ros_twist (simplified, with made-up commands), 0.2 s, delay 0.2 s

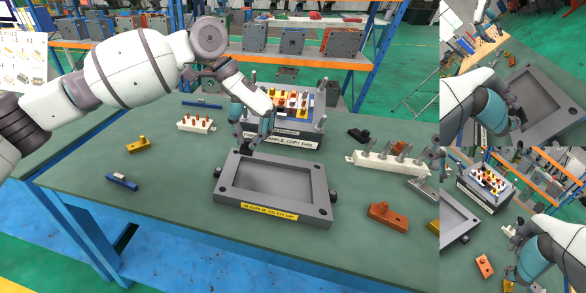R 621 -303 172, 0 0 -100, 98 17 0, 34, tips 21 31 153, 34 85 154, 9 86 155. L 694 75 114, 1 0 -100, 6 100 0, 12, tips 21 -38 153, 33 -71 155, 8 -69 154. Base. Camera 261 25 424, 76 23 -61, 29 -96 0

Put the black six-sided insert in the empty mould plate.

right_twist: {linear: {x: 0.000, y: 0.000, z: 0.000}, angular: {x: 0.00, y: 0.00, z: 0.00}}
right_gripper: {position: 0.034}
right_thumb: {thumb_x: 0.000, thumb_y: 0.000, thumb_z: 0.000}
right_index: {index_x: 0.000, index_y: 0.000, index_z: 0.000}
right_middle: {middle_x: 0.000, middle_y: 0.000, middle_z: 0.000}
left_twist: {linear: {x: 0.000, y: 0.001, z: -0.006}, angular: {x: 0.00, y: 0.00, z: 0.00}}
left_gripper: {position: 0.000}
left_thumb: {thumb_x: 0.000, thumb_y: 0.000, thumb_z: 0.000}
left_index: {index_x: 0.000, index_y: 0.000, index_z: 0.000}
left_middle: {middle_x: 0.000, middle_y: 0.000, middle_z: 0.000}
cmd_vel: {linear: {x: 0.000, y: 0.000}, angular: {z: 0.00}}
